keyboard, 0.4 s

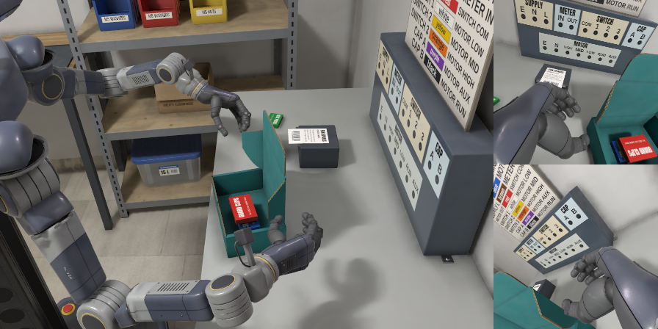R 66 649 656, 4 18 98, 100 -2 -4, 38, tips 15 20 124, 21 73 125, 4 73 125, -12 74 122, -27 76 109. L -62 656 1012, 25 68 -69, -94 0 -34, 38, tips 15 -20 124, 21 -73 125, 4 -73 125, -13 -74 122, -27 -76 109. Base. Camera 1614, -3 61 79, 100 4 0

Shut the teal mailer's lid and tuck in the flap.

L> d24 r4 w2 k15 q3 l6
